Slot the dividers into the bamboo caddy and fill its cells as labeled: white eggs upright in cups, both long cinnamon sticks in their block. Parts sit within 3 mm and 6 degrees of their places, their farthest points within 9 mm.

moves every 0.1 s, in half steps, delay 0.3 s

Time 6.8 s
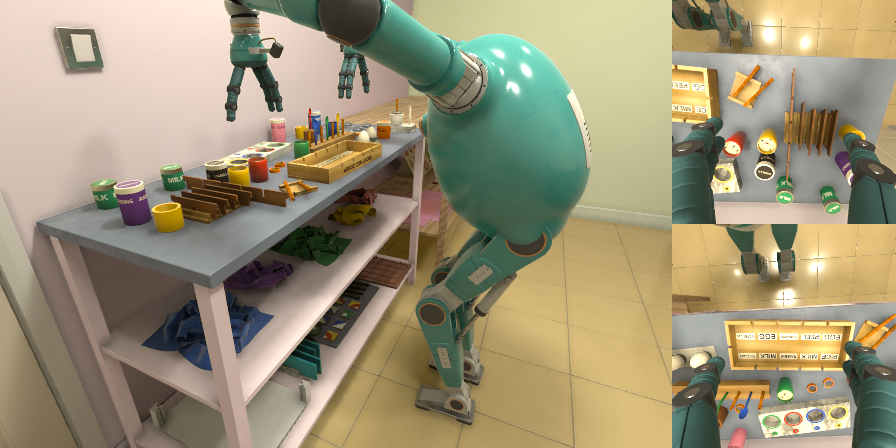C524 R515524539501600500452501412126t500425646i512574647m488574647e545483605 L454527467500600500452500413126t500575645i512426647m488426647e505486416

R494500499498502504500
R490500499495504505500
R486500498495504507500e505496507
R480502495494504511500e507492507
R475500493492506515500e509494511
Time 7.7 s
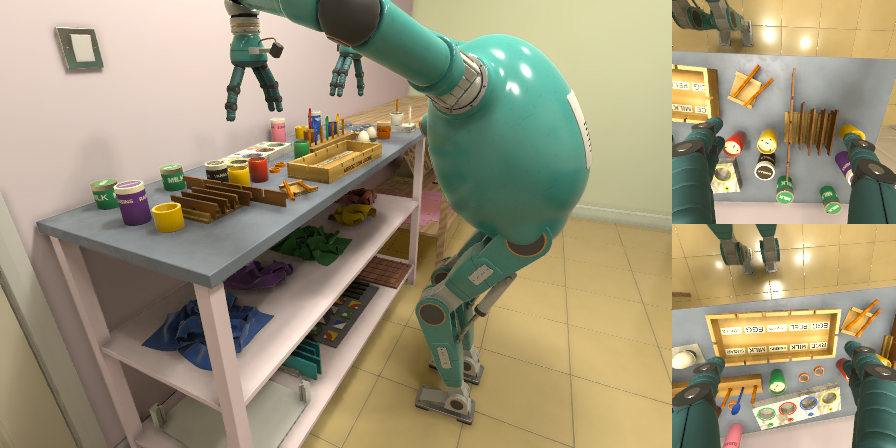C524 R509524537490599494448489415126t500425646i512574647m488574647e546482607 L455527467500600500452500413126t500575645i512426647m488426647e505486416

R454486494482506528500e518490520
R450480496480506530500e517494522
R450474496480504532500e519494525
R450468496478502533500e523490525
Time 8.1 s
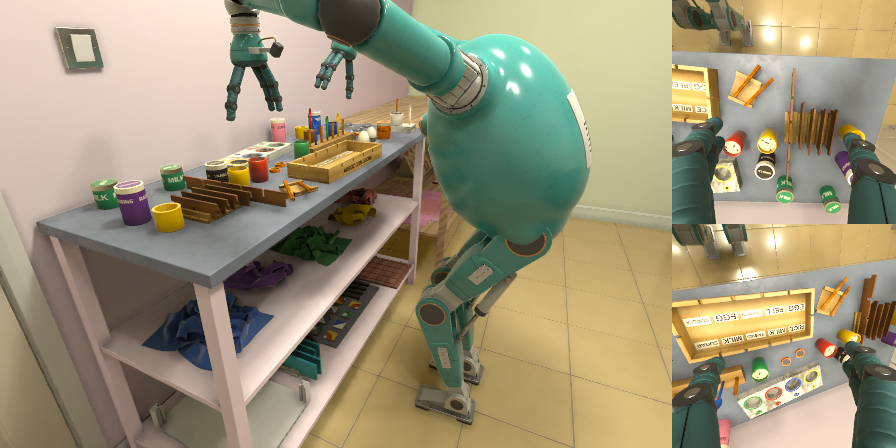C524 R499523535471594483447470421126t500425646i512574647m488574647e549481611 L455527467500600500452500413126t500575645i512426647m488426647e505486416

R454462496477500535500e525492527
R458456497477498537500e526494530
R464448497475494539500e530490530
R472444496475490539500e530494530
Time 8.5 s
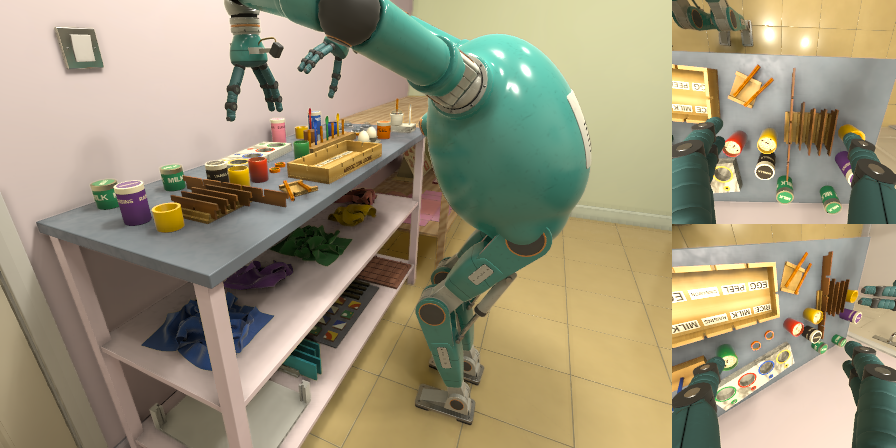C524 R488516534449581470455445429126t500425646i512574647m488574647e553479616 L455527467500600500452500413126t500575645i512426647m488426647e505486416

R482440496477488539500e532494530
R495440493477484537500e535492529
R509438493477478537500e537492529
R521440493477474535500e538496531
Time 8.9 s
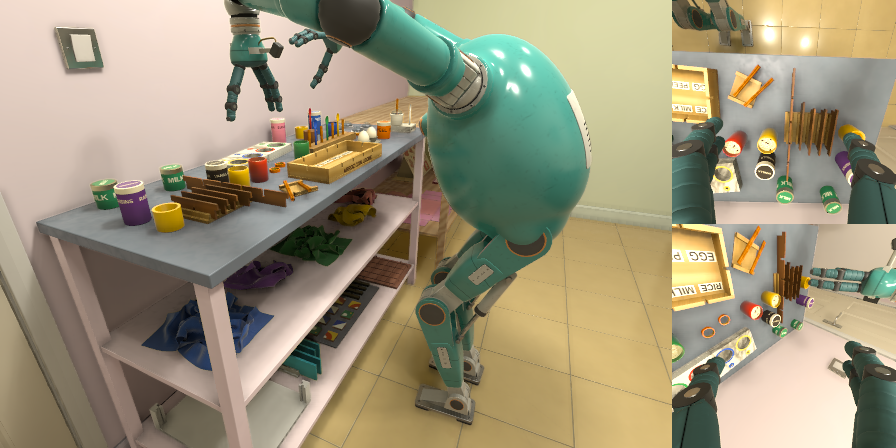C524 R480504533431556454478423440126t500425646i512574647m488574647e560477622 L455527467500600500452500413126t500575645i512426647m488426647e505486416

R537444491480470534500e539494527
R552452491482466532500e541498529
R566456492486462530500e543498528
R579464496488460529500e545500528
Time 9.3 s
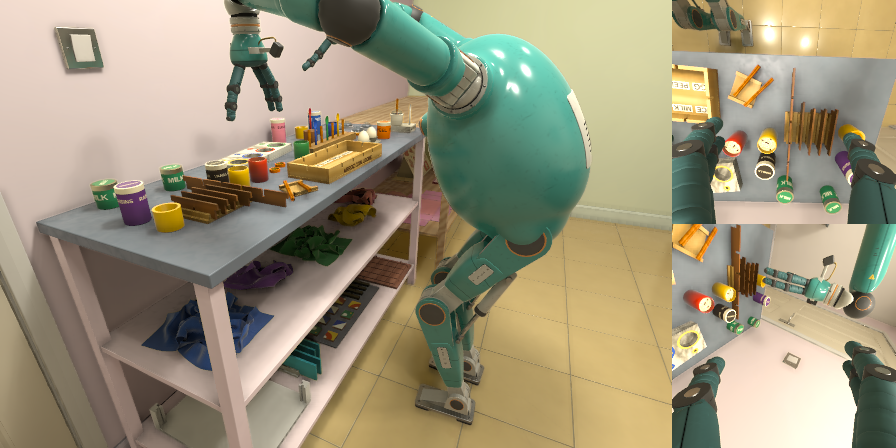C524 R483490531429527435510412453126t500425646i512574647m488574647e568476628 L455527467500600500452500413126t500575645i512426647m488426647e505486416

R591468502494458529500e549498526
R597474513502456534500e553496525
R596490524511456538500e555498525
R588502536521462541500e556500521
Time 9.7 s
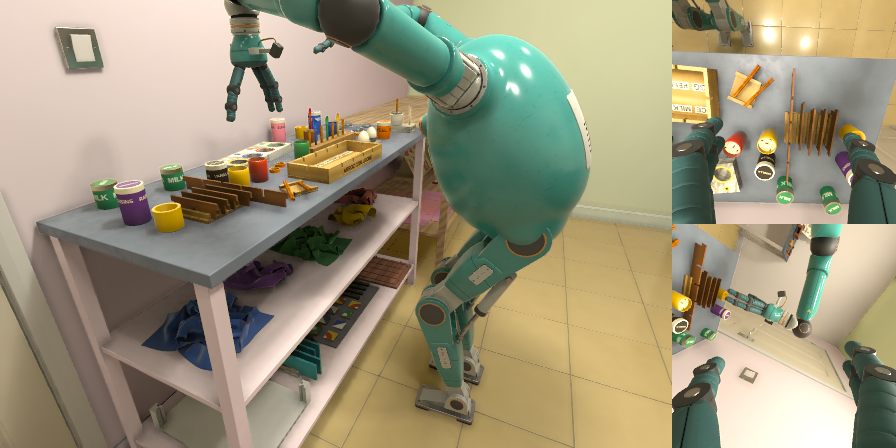C524 R499480529447504415542414470126t500425646i512574647m488574647e577475635 L454527467500600500452500413126t500575645i512426647m488426647e505486416

R577520544529468538500e556500519
R568536551536472535500e554502517
R561548558540474531500e553502515
R554560565545478524500e551506513
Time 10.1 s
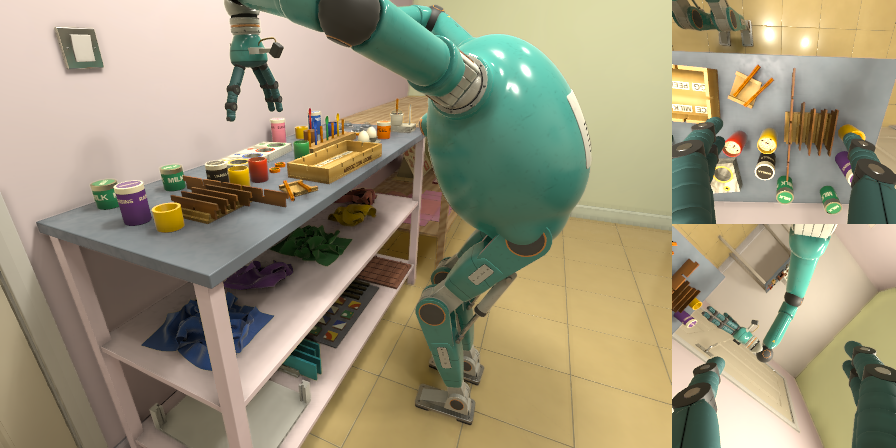C524 R520479535474503404572434478126t500425646i512574647m488574647e590475640 L454527467500600500452500413126t500575645i512426647m488426647e505486416

R547566575548482518500
R542574584551484515500
R539574590551488511500
R534574597552492507500
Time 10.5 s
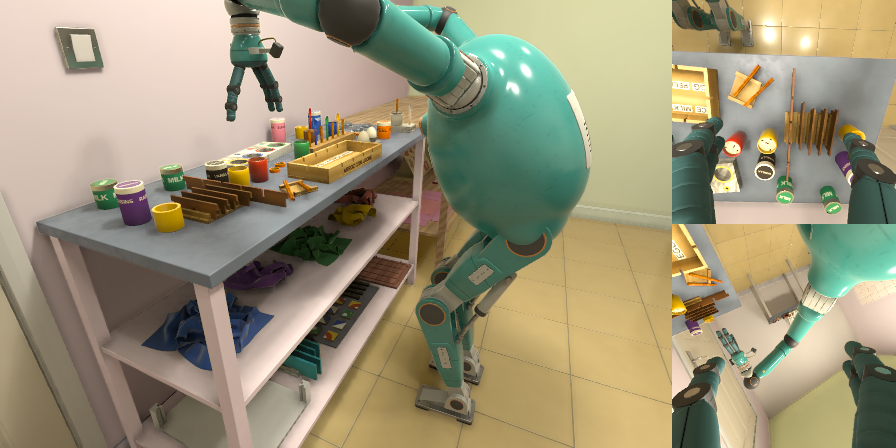C524 R532489546487525404587456477126t500425646i512574647m488574647e602476644 L455527467500600500452500413126t500575645i512426647m488426647e505486416

R531570601550496502500
R529566605550500500500
R526558608549502498500
R526550608547504494500
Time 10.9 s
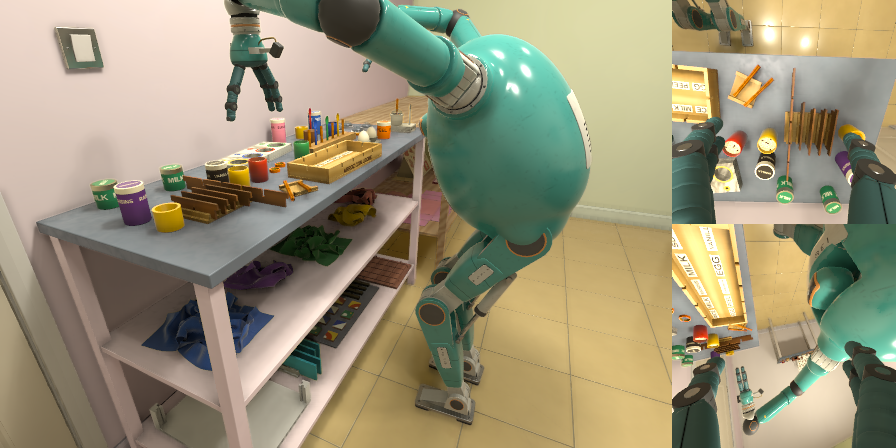C524 R542508569492562422592475471126t500425646i512574647m488574647e613479646 L455527467500600500452500413126t500575645i512426647m488426647e505486416

R529544607545508492500
R529536601541510493500
R530530595539512493500
R529524588535512492500
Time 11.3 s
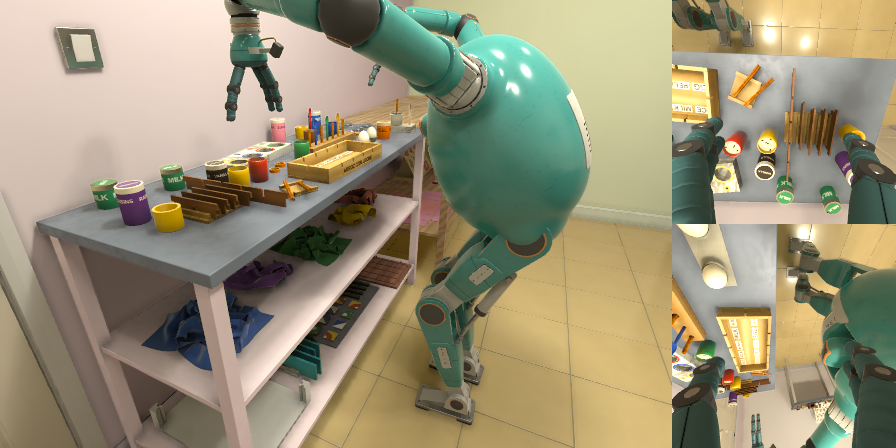C524 R548521594492585448591485462126t500425646i512574647m488574647e622482647 L455527467500600500452500413126t500575645i512426647m488426647e505486416

R528518582531512492500
R527514574529512492500
R528510564525512491500
R525508554521510493500
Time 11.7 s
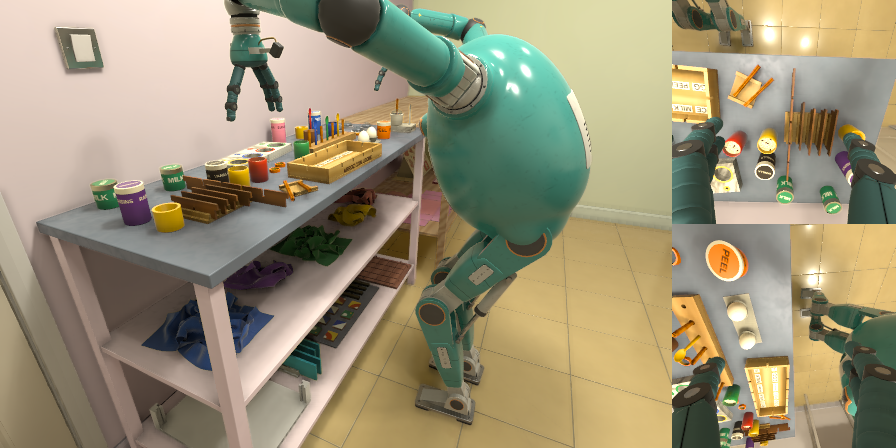C524 R555528615493596474587493451126t500425646i512574647m488574647e629486647 L455527467500600500452500413126t500575645i512426647m488426647e505486416

R522506545517510494500
R519502537515508496500
R515502528511506495500
R510502517508504497500
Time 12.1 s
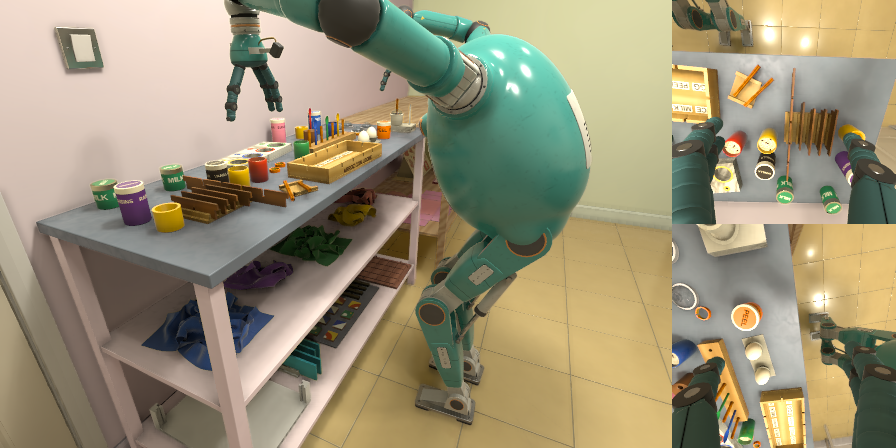C524 R560530629498600492582497442126t500425646i512574647m488574647e634488647 L455527467500600500452500413126t500575645i512426647m488426647e505486416

R505500511
hold
R500500500
hold
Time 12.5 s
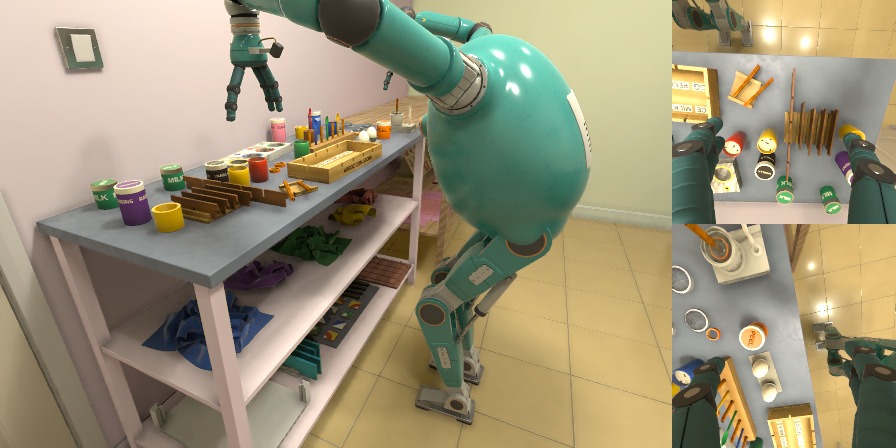C524 R563531635500600500579500439126t500425646i512574647m488574647e636489647 L454527467500600500452500413126t500575645i512426647m488426647e505486416

hold
L498514498t500492500i500509500m500509500
L494532497t500488500i500512500m500512500
L491554495t500489500i500511500m500511500
L485572494t500491499i500511499m500511499
L483586494t500493500i500511500m500511500
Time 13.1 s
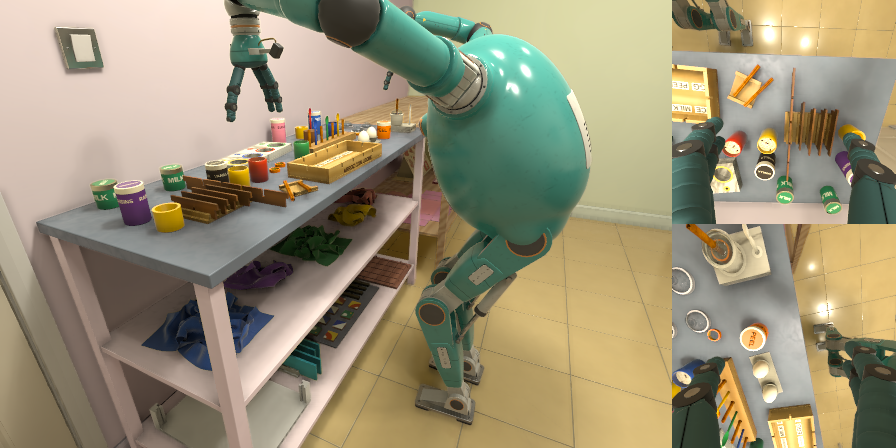C524 R563531635500600500579500439126t500425646i512574647m488574647e636490647 L454528467500600500451500413126t500573646i512428647m488428647e505486415

L483592494t500494500i500511500m500511500
L485586492t500494500i500512500m500512500
L487578494t500493500i500512500m500512500
L492558497t500492500i500512500m500512500
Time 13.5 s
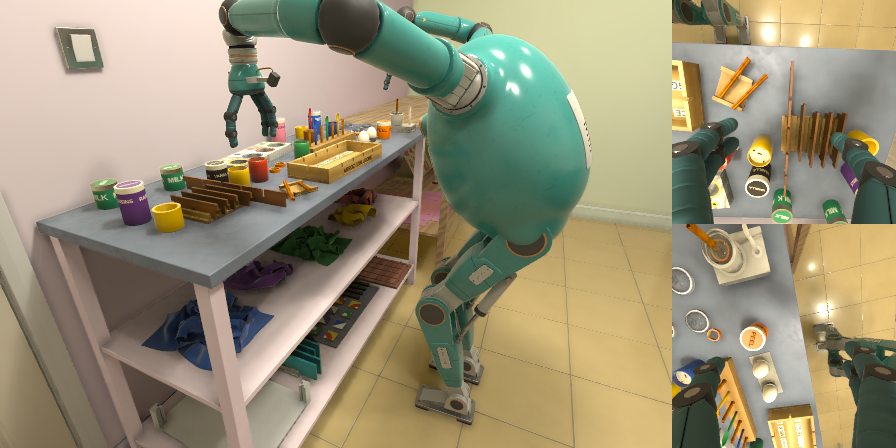C524 R563531635500600500579500439126t500425646i512574647m488574647e636490647 L451543466500600500452500412099t500560646i512444647m488444647e504489415

L496536498t500492500i500512500m500512500
L498518500t500491500i500512500m500512500
Lt500491500i500512500m500512500
Lt500491500i500512500m500512500
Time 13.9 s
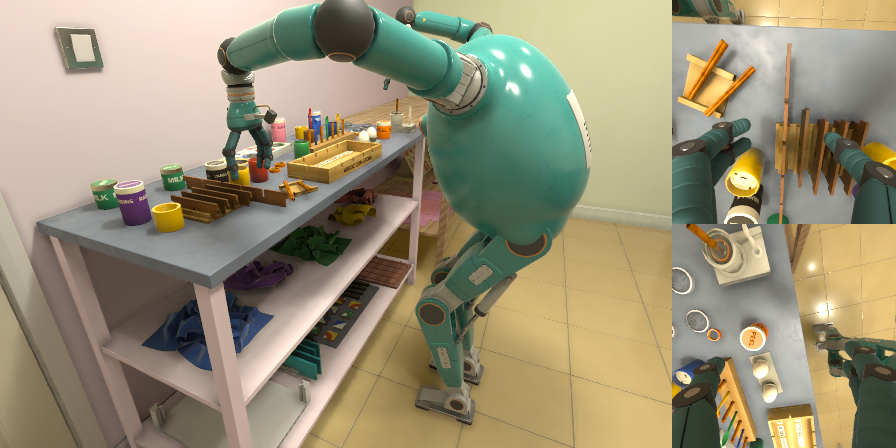C524 R563531635500600500579500439126t500425646i512574647m488574647e636490647 L449558465500600500452500412080t500553646i512456647m488456647e503492415

Lt500489500i500512500m500512500
Lt500488500i500512500m500512500
Lt500488500i500511500m500511500
Lt500487500i500506500m500506500
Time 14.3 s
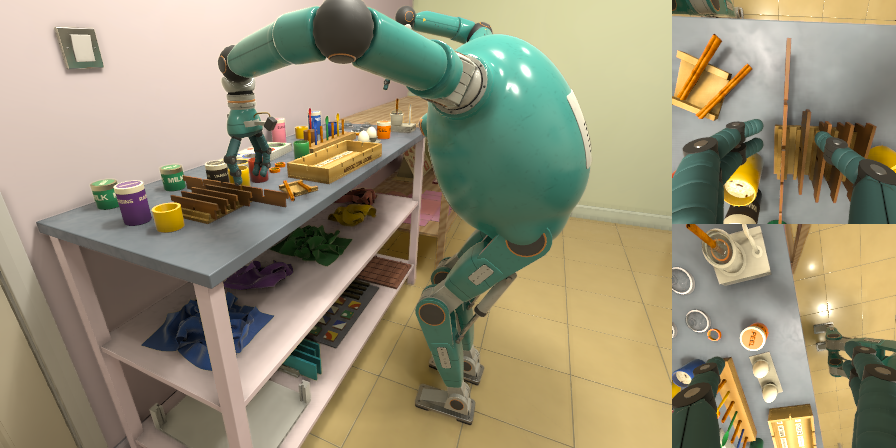C524 R563531635500600500579500439126t500425646i512574647m488574647e636490647 L448562465500600500452500412056t500543646i512469647m488469647e502492415

Lt500487500i500505500m500505500
Li500501500m500501500
Lt500493498i500507498m500507498
Lt500497500i500501500m500501500
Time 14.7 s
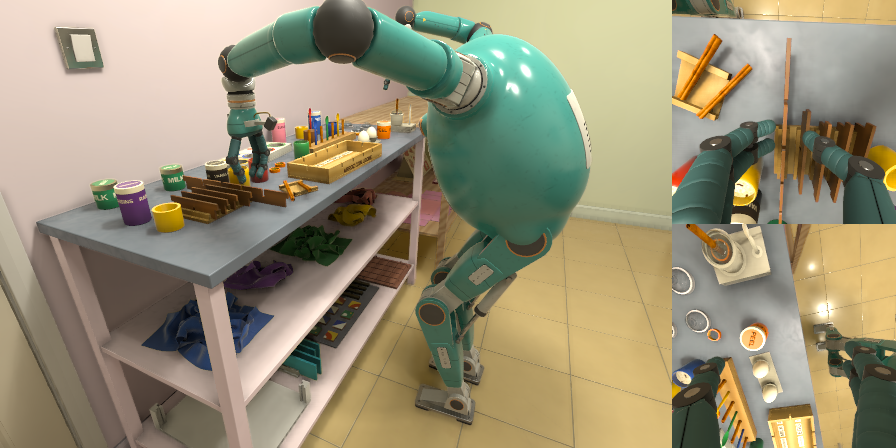C524 R563531635500600500579500439126t500425646i512574647m488574647e636490647 L448562465500600500452500412026t500527646i512484647m488484647e502492415

Lt500492497i500506498m500506498
Lt500484494i500510496m500510496
Lt500499500i500498500m500498500
Li500495502m500495502
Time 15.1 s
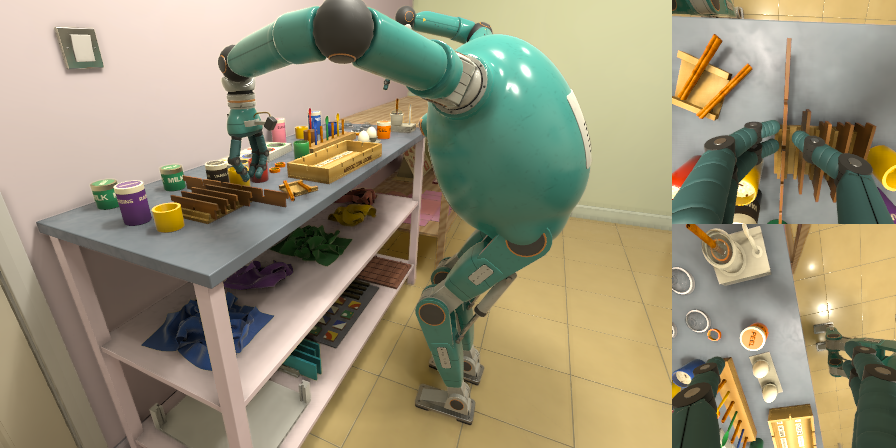C524 R563531635500600500579500439126t500425646i512574647m488574647e636490647 L448562465500600500452500412012t500517645i512488646m488488646e502492415

Lt500508504
hold
hold
hold
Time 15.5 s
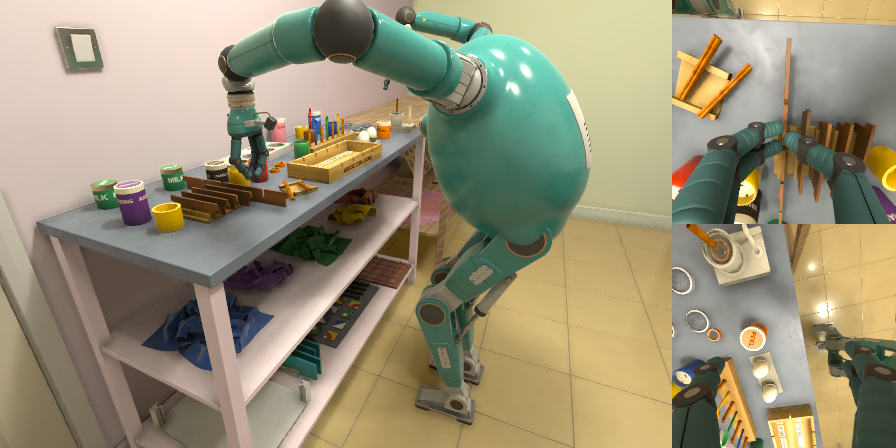C524 R563531635500600500579500439126t500425646i512574647m488574647e636490647 L448562465500600500452500412005t500511644i512490645m488490645e502492415

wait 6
L500506500
L502514498500498500500
L502522498
L500526500
L500526500
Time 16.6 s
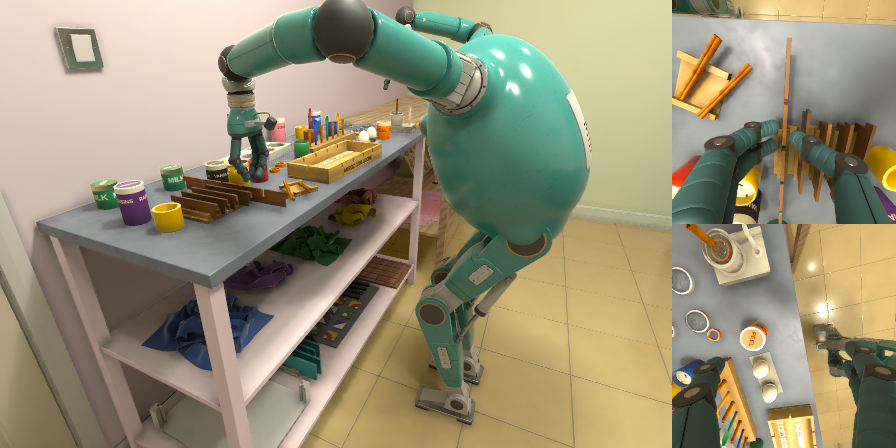C524 R563531635500600500579500439126t500425646i512574647m488574647e636490647 L448562465500600500452500412011t500515646i512487647m488487647e502492415

L500522500
L500516500
L500510500
hold
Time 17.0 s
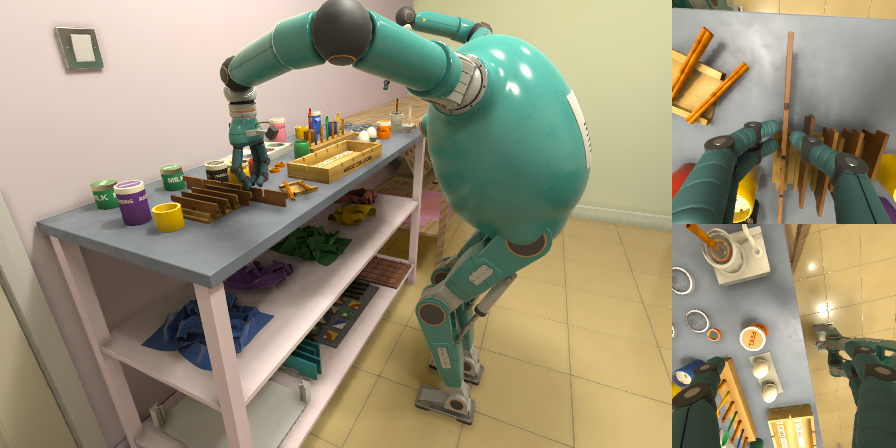C524 R563531635500600500579500439126t500425646i512574647m488574647e636490647 L449567465500600500453500412011t500515646i512487647m488487647e502493416

hold
hold
Lt500494500i500505500m500505500
hold
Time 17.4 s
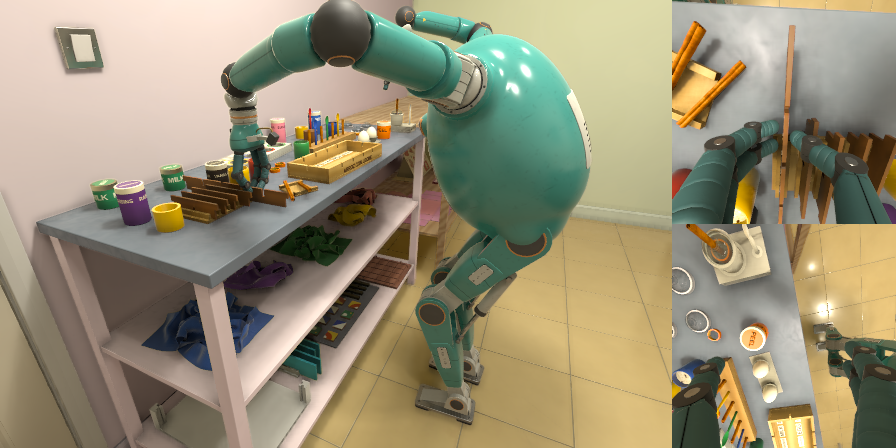C524 R563531635500600500579500439126t500425646i512574647m488574647e636490647 L449570465500600500453500412011t500515646i512487647m488487647e501493416

Lt500494500i500506500m500506500
Lt500494500i500506500m500506500
Lt500496498i500503498m500503498
Lt500488494i500509496m500509496
Lt500481489i500514492m500514492
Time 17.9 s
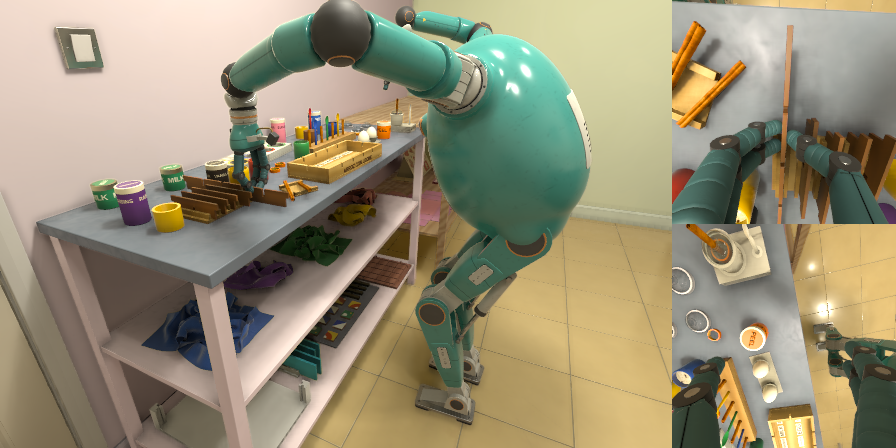C524 R563531635500600500579500439126t500425646i512574647m488574647e636490647 L449570465500600500453500412002t500510646i512491647m488491647e501493416

Lt500479488i500516492m500516492
Li500517492m500517492
L500490500
L500474500e504490501
